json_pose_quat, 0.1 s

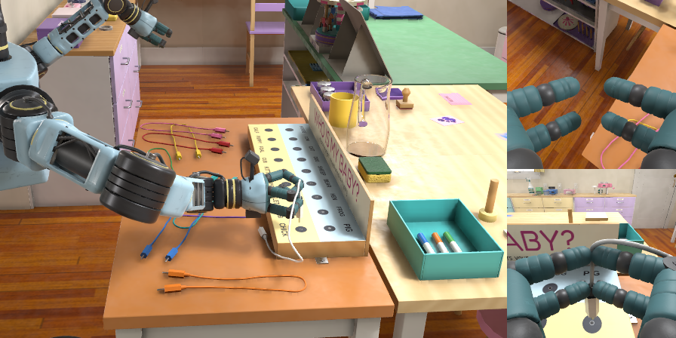R 562 -374 126, 92 -38 0, -38 -92 0, 0, tips 19 -7 109, 19 8 109, -19 8 109, -19 -9 109. L 592 480 238, 75 15 -64, 20 -98 0, 18, tips 19 17 109, 19 -17 109, -19 -17 109, -19 17 109. Base. Camera -73 -1308 696, 44 80 -42, 88 -47 2
{"right": {"position": [0.562, -0.374, 0.126], "rotation": [0.140, 0.694, -0.137, 0.693], "gripper": 0.000, "thumb": [0.019, -0.007, 0.109], "index": [0.019, 0.008, 0.109], "middle": [-0.019, 0.008, 0.109], "ring": [-0.019, -0.009, 0.109]}, "left": {"position": [0.592, 0.480, 0.238], "rotation": [0.042, -0.902, -0.091, -0.421], "gripper": 0.018, "thumb": [0.019, 0.017, 0.109], "index": [0.019, -0.017, 0.109], "middle": [-0.019, -0.017, 0.109], "ring": [-0.019, 0.017, 0.109]}, "base": [0.000, 0.000, 0.000]}

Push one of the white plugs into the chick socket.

{"right": {"position": [0.564, -0.375, 0.118], "thumb": [0.019, -0.004, 0.106], "index": [0.019, 0.003, 0.106], "middle": [-0.019, 0.004, 0.106], "ring": [-0.019, -0.005, 0.106]}, "left": {"rotation": [0.042, -0.902, -0.091, -0.420]}}
